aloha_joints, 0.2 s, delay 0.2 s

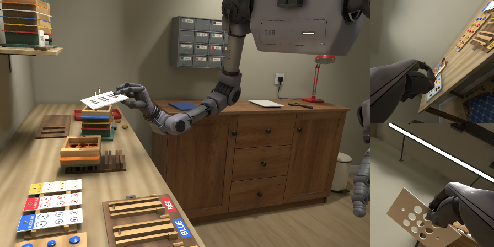R joints -21 15 97 23 57 -18, 429 -386 230, 97 -21 10, -8 10 99, 0, tips 16 42 123, 21 54 125, 5 52 125, -12 43 56, -28 40 51. L joints -15 27 124 2 -48 3, 472 388 185, 43 30 -85, -90 25 -36, 0, tips 32 -78 94, 26 -110 121, 5 -40 64, -11 -38 59, -27 -36 54. Torso joints 579. Base. Camera 931 440 396, -68 -69 -26, -72 69 5
[-0.260, 0.479, 2.163, 0.039, -0.833, 0.046, 0.00, 0.032, -0.078, 0.094, 0.026, -0.110, 0.121, 0.005, -0.040, 0.064, -0.011, -0.038, 0.059, -0.027, -0.036, 0.054, -0.360, 0.257, 1.700, 0.408, 0.989, -0.316, 0.00, 0.016, 0.042, 0.123, 0.021, 0.054, 0.125, 0.005, 0.052, 0.125, -0.012, 0.043, 0.056, -0.028, 0.040, 0.051, 0.579, 0.000, 0.000, 0.000]

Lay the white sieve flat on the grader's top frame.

[-0.259, 0.479, 2.162, 0.038, -0.833, 0.046, 0.00, 0.032, -0.078, 0.094, 0.027, -0.110, 0.121, 0.005, -0.040, 0.065, -0.011, -0.038, 0.059, -0.027, -0.036, 0.054, -0.314, 0.279, 1.553, 0.486, 1.286, -0.447, 0.00, 0.020, 0.069, 0.108, 0.020, 0.037, 0.117, 0.005, 0.038, 0.116, -0.012, 0.043, 0.056, -0.027, 0.040, 0.051, 0.579, 0.000, 0.000, 0.000]
